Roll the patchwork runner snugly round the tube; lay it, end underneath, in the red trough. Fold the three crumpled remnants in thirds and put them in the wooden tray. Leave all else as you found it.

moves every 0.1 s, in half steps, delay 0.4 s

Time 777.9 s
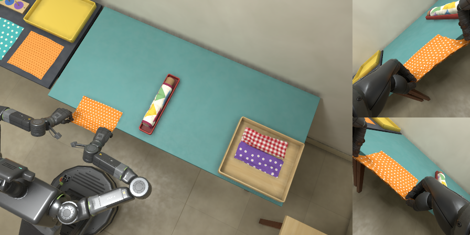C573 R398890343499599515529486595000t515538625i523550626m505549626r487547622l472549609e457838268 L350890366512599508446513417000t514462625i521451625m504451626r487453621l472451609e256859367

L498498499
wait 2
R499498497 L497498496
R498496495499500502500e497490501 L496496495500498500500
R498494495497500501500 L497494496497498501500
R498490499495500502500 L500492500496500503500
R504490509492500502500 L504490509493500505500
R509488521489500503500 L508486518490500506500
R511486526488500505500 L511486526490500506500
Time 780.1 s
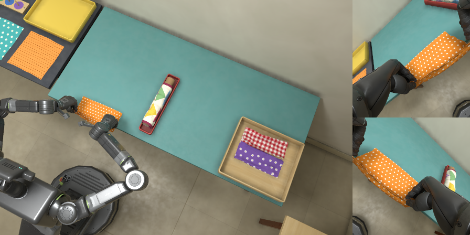C573 R404887356488598487529516594000t515538625i523550626m505549626r487547622l472549609e454832276 L355887379498598482447484417000t514462625i521451625m504451626r487453621l472451609e265853370

R509512521494500503500 L509512521494500503500
R509512521494502503500 L509512521493500505500
R508514518492500502500 L508514518491500504500
R508514515489500503500 L507514517491500504500
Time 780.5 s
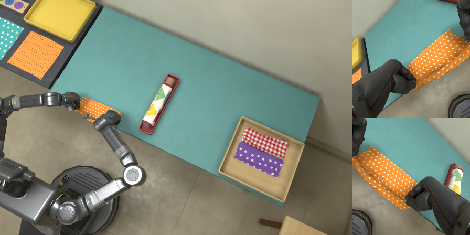C573 R406889361484596478528525593000t515538625i523550626m505549626r487547622l472549609e451832281 L358889384494597475447476419000t514462625i521451625m504451626r487453621l472451609e269853371

R506514514489500503500 L506514514491498504500
R506514514491502504500 L504514514491498504500
R505514512494500503500 L505516512491500504500
R504512509494500503500 L503514511494500503500
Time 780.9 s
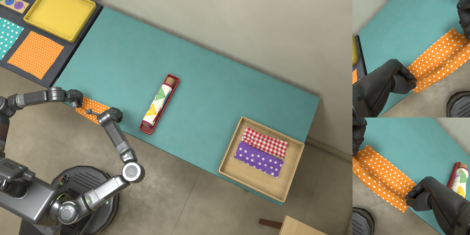C573 R408892365482595473528531591000t515538625i523550626m505549626r487547622l472549609e449834285 L359892388491595469448469420000t514462625i521451625m504451626r487453621l472451609e273854371

R503512506494500503500 L502510508494500503500
R502508505495500502500 L502506505
R501504503 L501504503497500501500
R502500501 L499502502
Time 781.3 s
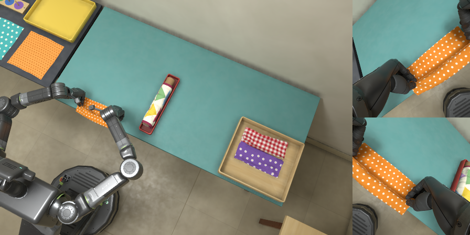C573 R409895367479592467527537589000t515538625i523550626m505549626r487547622l472549609e447836289 L361895391488592463450463422000t514462625i521451625m504451626r487453621l472451609e277855371

R501500498500500500500
hold
hold
hold
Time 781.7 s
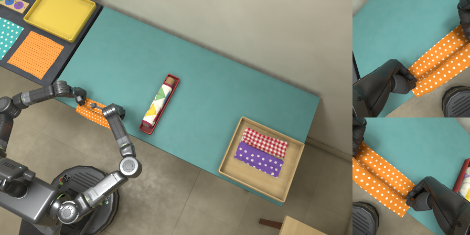C573 R410897369478591464527541587000t515538625i523550626m505549626r487547622l472549609e445837291 L361897392487591460450460423000t514462625i521451625m504451626r487453621l472451609e279856371

R501498503 L500498500
R502498505 L503498504
R503496506 L503496506499500502500
R503496506 L502496508
R503496506 L502496508
R502498505m500495497 L503498506
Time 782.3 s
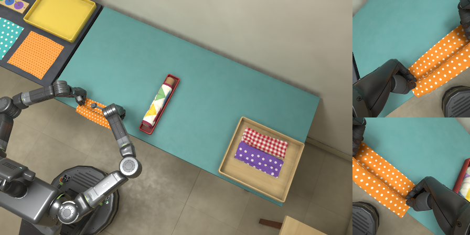C573 R410897369478591464527541587000t515538625i523550626m505549626r487547622l472549609e445837291 L361897392487591460450460423000t514462625i521451625m504451626r487453621l472451609e279856371

R502500508505500496500t501511496i498495498m500498498r500503500l500503500 L503500506506502497500t502490496i499504498m500501498r500497501l500497501
R504502509510500494500t501507498i498499499m500501498r500504500l500504500 L504502509512502495500t502494498i499501499m500499498r500496501l500496501
R502502508514500491500t500498499i499507500m500509499r500510500l499509500 L502502508514502494500t501503499i500492500m500491499r500492500l500491500
R502500508515500492500t501501500i499502500m500504500r500505500l500505500 L502498508514500494500t502498500i500494501m500496500r500495500l500495500
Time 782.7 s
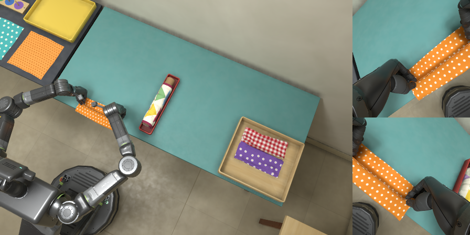C573 R410897371478591464526541587000t515538625i523550626m505549626r487547622l472549609e444837293 L362897394487591460451459423000t514462625i521451625m504451626r487453621l472451609e281855371

R501498507515498492500t500495500i500507499m500508500r500508500l499508500 L503498506515500492500t502504500i500489499m500492500r500492500l500493500e487498502
R501496507514498494500t500497500i500503500m500503500r500503500l501504500e506496492 L503498506515500492500t501502500i500495499m500497500r500496500
R502498505514500494500t500492500i500508500m500508500r500508500l501507500 L503498506515500492500t500508500i500493500m500493500r500492500l500493500
R503496506514500494500t500498500i500502500m500502500r500502500l501502500 L503496504515500492500t500503500i500498500m500498500r500497500l500497500
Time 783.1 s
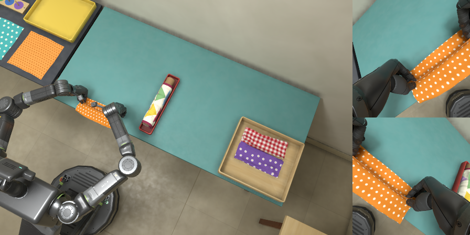C573 R411898373481593469528535589000t515539625i521553626m504552625r487552622l472554609e444838292 L363898396488593466449465422000t514462624i521449626m504448625r487448622l472446609e280856371

R502496505514500494500t500494500i500506500m500506500r500506500l500506500 L503496504514500491500t500507500i500494500m500493500r500493500l500493500
R502496505515500492500t500498500i500502500m500501500r500502500l500502500 L503494504514502491500t500502500i500498500m500497500r500497500l500497500
R502494505515500492500t500493500i500507500m500507500r500507500l500507500 L503494506515500492500t500507500i500493500m500493500r500493500l500492500
R502494505514500494500t500498500i500502500m500502500r500502500l500502500 L504494505514500494500t500503500i500498500m500498500r500498500l500497500
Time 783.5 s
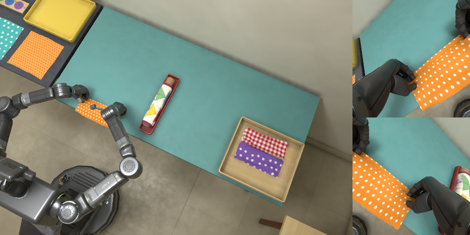C573 R412898375486597479529525593009t515535624i521559626m504559625r487559622l473561609e446837291 L364898398493597476447476418010t515465624i521440625m504441625r487441622l472439609e278856371

R502492505514500494500t500494500i500506500m500506500r500506500l500506500 L504494505514500494500t500508500i500493500m500493500r500493500l500493500
R502494505514500494500t500490500i500509500m500509500r500509500l500509500 L504494505513500493500t500509500i500492500m500492500r500492500l501492500
R500494504 L501494503509500496500
R499496502505500498500 L500496500t500504500
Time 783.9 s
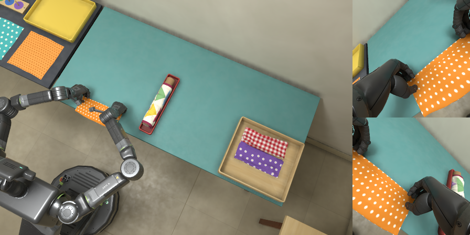C573 R413897377490599489529514595020t515530625i521564625m504564625r487565622l473566610e447837289 L365897400498599486446487417021t515471624i521435625m504435625r487434622l472432610e275857371

hold
hold
hold
hold
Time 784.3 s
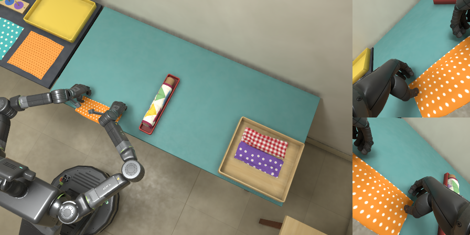C573 R413897378494600497530504595039t515520625i521574625m504574625r487574622l473576610e448838287 L366897401502600494446496416039t515481624i521426625m504426625r487425622l473423610e273857370

R496494491504498497500 L498494492504502497500
R490490485507496495500i500501500m500501500r500501500l500501500 L497490485509502496500i500499500m500499500r500499500
R484486475514496491500 L494486474515504492500
R481484472517496489500l500501500e512492477 L493484467518504492500t500501500l500499500
R479484468519494490500t500499500 L492484464521506491500
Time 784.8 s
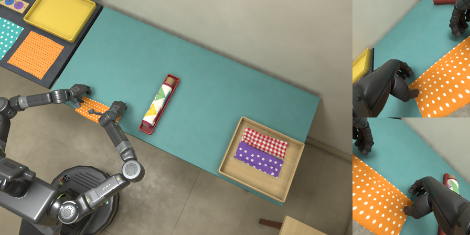C573 R413897379494600498530503595042t515518625i521575625m504575625r487576622l473577610e448838287 L366897401502600494446496416042t515482624i521425625m504425625r487424622l473422610e273857370

R479484468519494490500i500501500r500501500l500501500 L492484464521506491500r500499500
R477490467521494491500 L490488463521504491500
R479490468523496492500m500501500 L492490464520504488500t500501500i500499500m500499500l500499500
R479492468522496493500 L490494463518504487500
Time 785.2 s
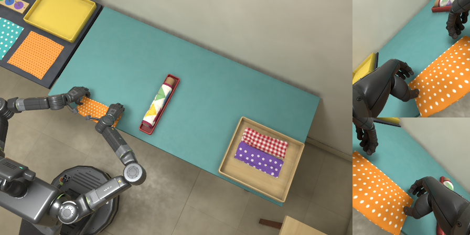C573 R411894375500600508527492596043t515518625i521576625m504576625r487576622l473578610e450837284 L365894396507600505444508418043t515482624i521424625m504424625r487424622l473422610e270858370

R479494466521496495500l500501500 L489494462519504485500
R479494466522494496500 L489494462519504485500e472514492
R479496466522494496500t500499500i500501500r500501500e511518474 L489496462517506484500t500501500i500499500m500499500r500499500
R480500469523496494500 L489500465517504486500
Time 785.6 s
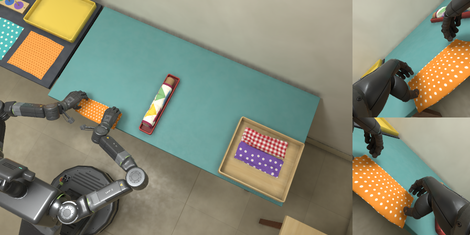C573 R407892369506597523522476595045t515517625i521577625m504577625r487577622l473579610e453839278 L364892390514597519442523422044t515483624i521424625m504423625r487423622l473421610e264860368

R481504472523498494500t500499500i500501500m500501500l500501500 L490504468518504487500t500501500l500499500
R486512475522498496500 L490512472519502485500
R491516479522500496500t501499500i500501500m500501500r500501500 L491516479517500484500t500501500i500499500m500499500r500499500l500499500
R492520482523500494500 L492520482517500484500
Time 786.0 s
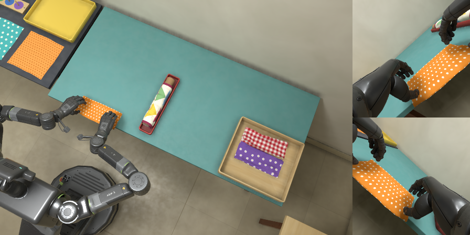C573 R403891363507592538518462591045t515517625i521577625m504577625r487578622l473580610e456843273 L362891383525592530443539428046t515484624i521423625m504423625r487422622l473421610e259863367

R491522484523500494500t500498500i500501500m500501500r500501500l500501500 L493522483519500485500t500501500i500499500m500499500r500499500l500499500
R491522484523500494500 L492522482519500485500
R491522484522500496500i500501500m500502500r500502500l500502500 L492522485517500484500t500502500i500499500m500499500r500498500l500498500
R493520487522500496500t500499500i500501500m500501500e494536490 L495522488517500484500
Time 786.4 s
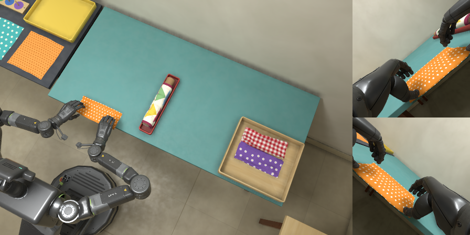C573 R401893359510585552516447583047t515516625i521578625m504578625r487578622l473580610e456850270 L361893379534585541447553434047t515484624i521422625m504422625r487422622l473420610e255869363

R499520493522500496500t500498500i500502500m500502500r500502500l500502500e493532492 L497522494517500484500t500502500i500498500m500498500r500498500l500498500
R502520501522500496500e494530494 L500524500517500486500
R504520505521500495500i500502500 L502526505516500488500t500501500i500498500
R504516509516500495500 L504520509515500490500e503516490
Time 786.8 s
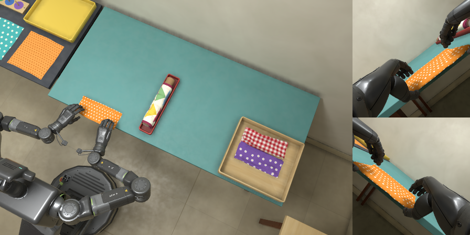C573 R399898357512575564514434574050t515514625i521579625m504580625r487580622l473582610e456859267 L360898376542575551453566441050t515486624i521421625m504421625r487420622l473418610e251877358

R506512510513500498500 L505514512511500492500
R506506514510500498500 L506508514507500495500
R508502515 L505504516505500496500
R508498515504500500500 L505500516
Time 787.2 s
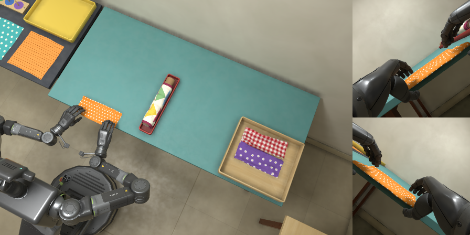C573 R400902357515565575512424564053t515513625i521581625m504581625r487581622l473584610e454865266 L360903377548565559459576449053t515487624i521419625m504419625r487419622l473417610e250883354

R507498513503500499500 L506498514502500496500
R504498509503500499500 L506498510
R503498506 L503498506
hold
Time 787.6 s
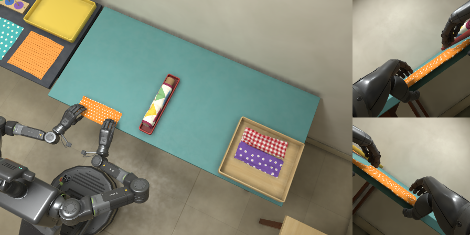C573 R401903361515561578511420559054t515513625i521581625m504581625r487581622l473584610e453868266 L362904380551560562462580453053t515487624i521419625m504419625r487419622l473417610e250884353

R500498500
hold
hold
R498496499t500503500i500499500m500499500r500499500l500499500 L498494499502500501500t500499500i500502500m500501500r501501500l500501500
